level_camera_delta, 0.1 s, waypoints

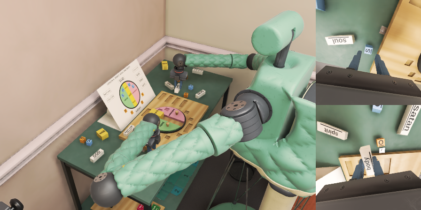R 137 1143 1646, 0 100 0, 93 0 -36, 24. L -36 1164 1074, 0 100 1, 43 0 90, 40. Base. Camera 1236, 0 62 78, 100 0 0

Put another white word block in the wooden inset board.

R456505468500514500476 L499508499500500500500 B500500500
